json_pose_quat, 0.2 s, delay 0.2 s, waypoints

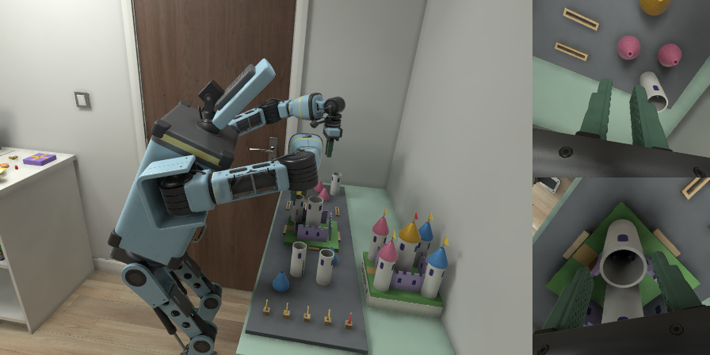R 434 81 1004, 1 0 -100, 68 73 0, 58. L 577 285 1113, 0 0 -100, -2 100 0, 19. Base. Camera 258 -1063 1570, 4 92 -40, 100 -2 5
{"right": {"position": [0.434, 0.081, 1.004], "rotation": [0.004, 0.368, 0.930, 0.000], "gripper": 0.058}, "left": {"position": [0.577, 0.285, 1.113], "rotation": [0.002, -0.009, 1.000, 0.000], "gripper": 0.019}, "base": [0.000, 0.000, 0.000]}

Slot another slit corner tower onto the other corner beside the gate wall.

{"right": {"position": [0.443, 0.021, 1.054], "rotation": [0.000, 0.364, 0.931, 0.004]}, "left": {"position": [0.576, 0.285, 1.112], "rotation": [0.003, -0.002, 1.000, -0.001]}, "base": [-0.001, 0.000, 0.000]}
